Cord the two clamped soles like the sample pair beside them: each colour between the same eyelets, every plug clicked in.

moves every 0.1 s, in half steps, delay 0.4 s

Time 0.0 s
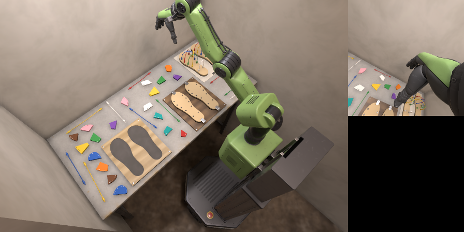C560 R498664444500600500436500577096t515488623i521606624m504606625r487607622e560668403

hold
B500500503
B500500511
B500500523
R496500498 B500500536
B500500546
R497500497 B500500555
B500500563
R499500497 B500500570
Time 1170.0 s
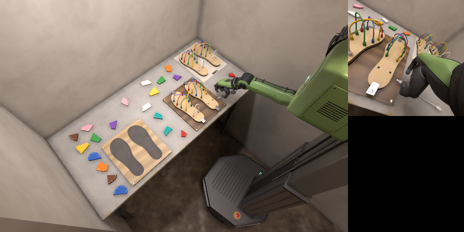C560 R576766437494599491439504579030t518517620i515581623m506543574r490540566e652699380

hold
hold
Rt500499500
hold
hold
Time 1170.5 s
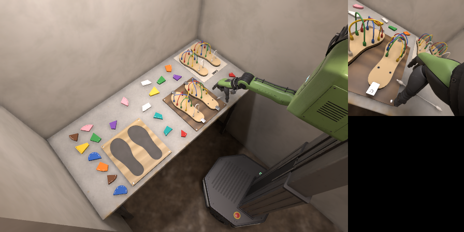C560 R576766437494599491439504579071t515489623i515606624m506543574r490540566e652699380

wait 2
R503498499t500503501i500497501
R515492496503502503500t500515502i500486502
R531486495505506509500t500517502i500483502
R547482493505510513500i500486500
R556478493506512516500t500509500i500490500
R563478492506510520500t500509500i500489500
R567476489505510522500t500511499i500488500
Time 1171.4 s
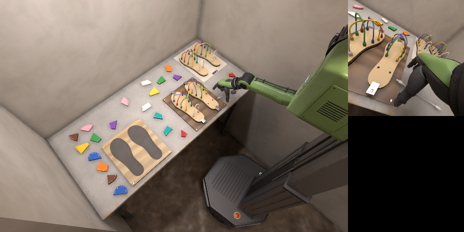C560 R578765436492599492440502580059t515496625i515597626m506543574r490540566e656698378

R569474484502508523500t500510500i500489500
R567474483500506524500t500509500i500488500
R558476485499504522500t500509500i500488500
R543480487496502518500t500509500i500494500
R532486488495502515500t500507500i500497500
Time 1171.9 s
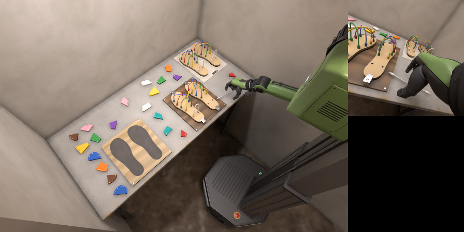C560 R593759434474597498449488585032t515513625i515577626m506543574r490540566e679692375

R524488491497500512500t500504499i500494499m500500499
R518492495498500508500t500503500i500498500m500500501
R514494498499500506500t500503499i500497499m500500501
Rt500507499i500495499m500500498r500500498
Rt500501500i500499500m499500500r500500501
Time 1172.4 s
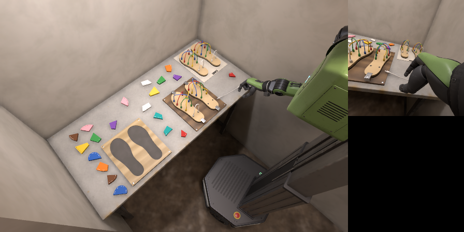C560 R605754430458591497454482587015t515525625i515566626m506543574r490540566e694683376

R500502500500500500500t500503499i500496499m500500499r500500499
Rt500499501i500504501m500500501r500500501
Rm500500501
Rr500500501 B500500501
B500500508
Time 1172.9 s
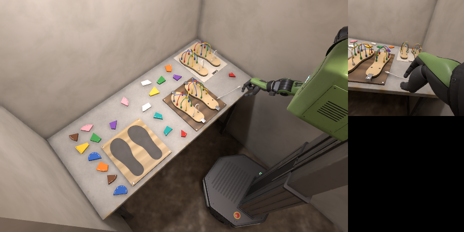C560 R608752430454589496454481587007t515530624i516561625m506543573r490540565e696681377

B500500520
R498498499 B500500536
B500500549
R496500498 B500500560
B500500568
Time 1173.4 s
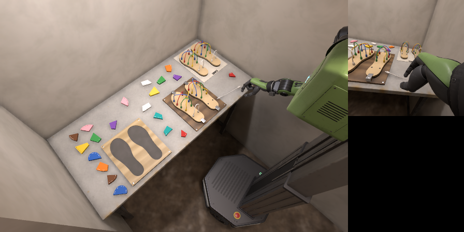C560 R606752430454589495453481586009t515530625i516564626m506543574r490540566e695681378

B500500573
B500500575
Ri499500500 B500500574
B500500570
B500500564
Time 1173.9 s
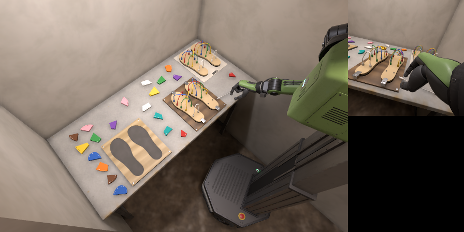C560 R587752422456589486436481575009t515530625i516564626m506543574r490540566e683681391

B500500553
B500500541
B500500527
R502500501 B500500513
R501500503
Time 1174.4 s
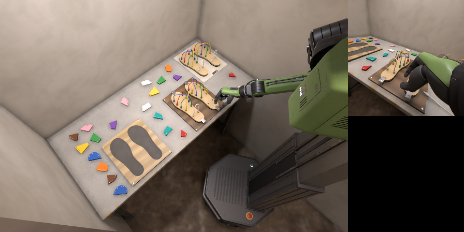C560 R565752408462589475419481556009t515530625i515563626m506543574r490540566e667681402

hold
hold
hold
hold
R499512522495504502500t500502500i500499500
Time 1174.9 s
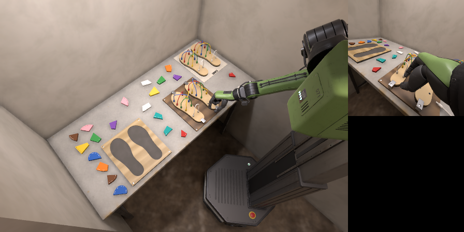C560 R560752403463589473416481550009t515530625i515563626m506543574r490540566e664681404

R500526548489510504500
R508530579482514505500
R516528598476516509500
R532522607473516512500
R544516604469516510500
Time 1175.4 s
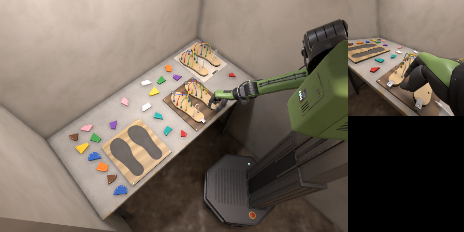C560 R560755408461587471418482554007t515531625i515563626m506543574r490540566e662681407

R556514594468518507500
R563520578470520504500
R566532553473522501500
R562540529479522497500
R544536509486516496500
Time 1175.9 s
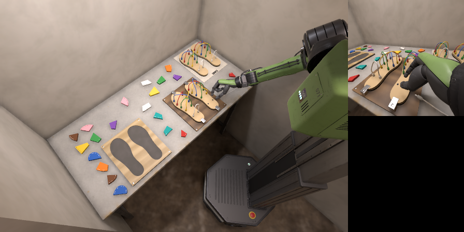C560 R570760434450574456428492569006t515532625i515563626m506543574r490540566e658674422

R525526498493510497500
R511516496
R506510496499502497500
hold
hold
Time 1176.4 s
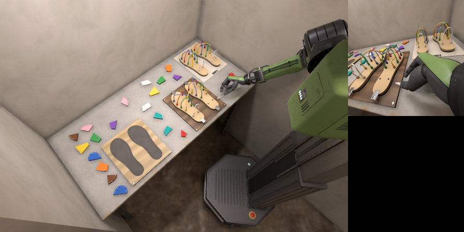C560 R583767441443567452439505579006t515532625i515563626m506543574r490540566e657676420

R500500500500500500500
hold
R498502499t499502499i500498499
R492508498502502501500t499501500i500498500
R486516496503504499500t500501500
R482522492503504499500
R481522489503504499500
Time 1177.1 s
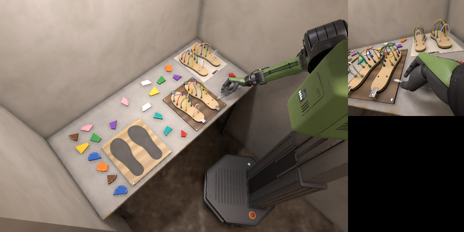C560 R584769441443567452440506580006t515532625i515563626m506543574r490540566e657677420

R487518490
R492512494502502501500
R497506497
R498502499
hold
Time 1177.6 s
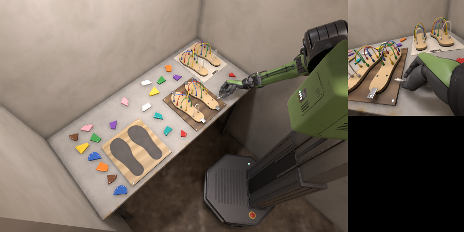C560 R580773439442568456443505582004t515533625i515561626m506543574r490540566e653681416

Rt500504500i501495500
Rt500505500i501494500
Rt500505500i501494500
Rt500505500i501494500
Rt500505500i501494499
Ri500498499
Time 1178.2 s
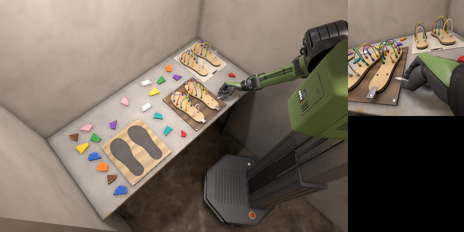C560 R579775439441568456444504582001t515535625i516559626m506543574r490540566e652682415

Rt500507498i501492498m500500499r500500499
Rt500508497i501490497m500500497r500500497
hold
Rt500510497i501491497m500500497r500500497
Rm500500497r500500497
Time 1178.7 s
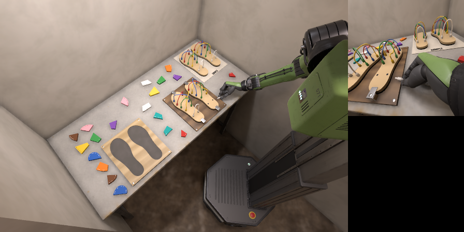C560 R579775439441568456444504582000t515539625i516555626m506543574r490540566e652682415

hold
Rt500507498i501496499m500500499r500500499
Rt500501499i500503500m500500503r500500503
Rt500496499i499508500m500500505r500500505
Ri499509499
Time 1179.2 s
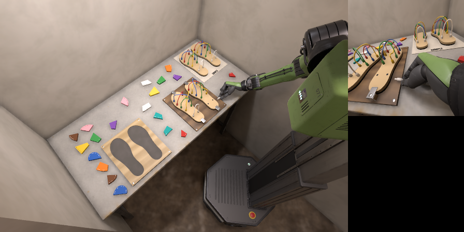C560 R579775439441568456444504582000t515537625i517552626m506543570r490540561e652682415

Rt500496499i499509498
Ri499505500
Rt500499500i500502501
Ri500500501
Ri500499500
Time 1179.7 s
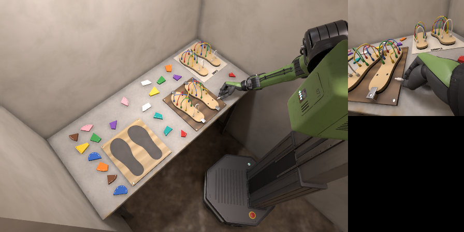C560 R579775439441568456444504582002t515534624i516558625m506543574r490540565e652682415

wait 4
R498498499
hold
hold
hold
R500502500
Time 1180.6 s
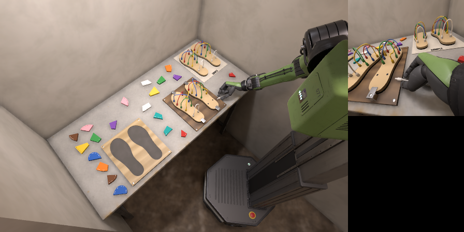C560 R579775439441568456444504582005t515532624i516561626m506544574r490540566e652682415

Rt500504500i501495500
Rt500505500
Rt500505500i501494500
Rt500505500i500494500
Rt500505500i500494500
hold
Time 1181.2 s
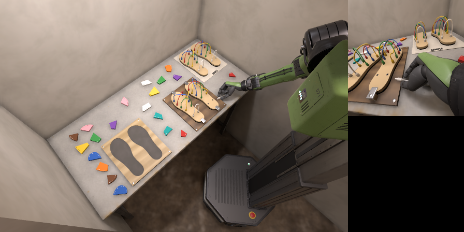C560 R579775439441568457444504583001t515535624i516558626m506544574r490540566e652682415

Rt500503499i501495499
Rt501508497i502490497m500500499r500500499
Rm500500497r500500497
Rt500507498i501492498
Rm500500497r500500497
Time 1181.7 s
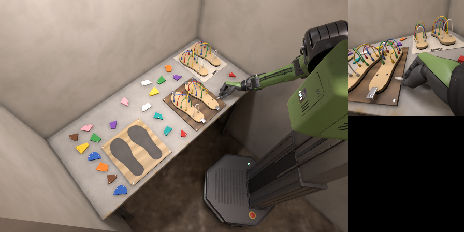C560 R579775439441568457444504583000t515538625i516555626m506544574r490540566e652682415

Rm500500497r500501498
Rm500500497r500501498
hold
hold
R498494499504494502500
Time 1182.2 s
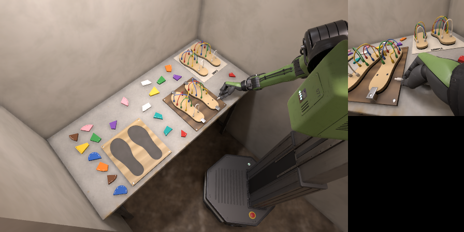C560 R579775439441568457444504583000t515538625i516553626m506544570r490541562e652682415

R496484498510488502500
R492474498515482505500
R488468497520476509500
R487468494523474513500
R487470494525474514500
R484470492526476514500
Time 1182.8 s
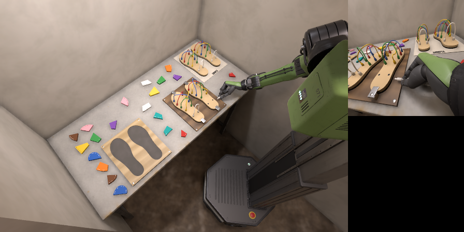C560 R578772439443570457437497578000t515538625i516553626m506544568r490541561e654681416

R480472491526476514500
R481472489526478516500
R481472489526480516500
R479474488526480514500
R479476488529482513500
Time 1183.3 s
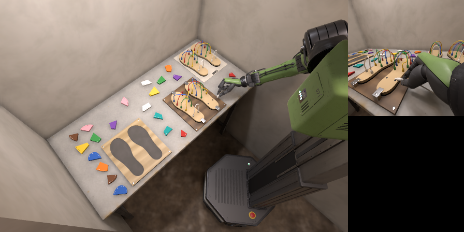C560 R574764437444573460423473558000t515538625i516553626m506544568r490541561e654679419

R480478486529482513500
R480478486530482512500
R481478484533484511500
R483480485533484511500
R484484486533486511500
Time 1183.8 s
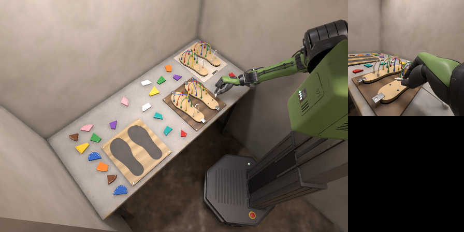C560 R569758434441574469420451534000t515538625i516553626m506544568r490541561e654679420

R484486486533488509500
R485486484533488509500
R487484485533488509500
R487486485533488509500
R489490486534490507500
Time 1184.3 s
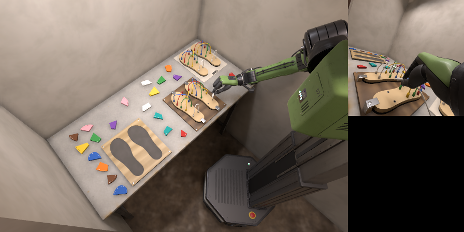C560 R564753431437576484423437506000t515538625i516553626m506544568r490541561e654678420

R491492485536490508500
R492492483536492508500
R491492485535492505500
R493494486535492505500
R495498487536494503500
